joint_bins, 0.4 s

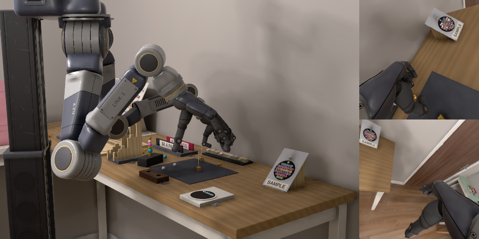R joints 95 24 -56 129 41 -103 -12, 348 -350 252, 0 0 -100, 100 0 0, 96, tips 15 -12 123, 21 106 124, 4 106 125, -13 107 122, -28 104 102. L joints 13 12 6 91 13 -69 -23, 508 292 87, 0 -1 -100, -100 5 0, 31, tips 16 -15 107, 16 -78 107, 6 -43 74, -10 -40 66, -21 -39 59. Torso joints 732. Base. Camera 182 -1493 528, 10 98 -18, 99 -11 -2

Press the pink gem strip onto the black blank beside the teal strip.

128 128 128 128 128 128 128 255 128 128 128 128 128 128 128 128 128 128 128 128 128 128 128 141 153 141 96 102 140 158 83 128 128 128 128 128 128 128 128 128 128 128 128 128 128 128 128 128 128 128
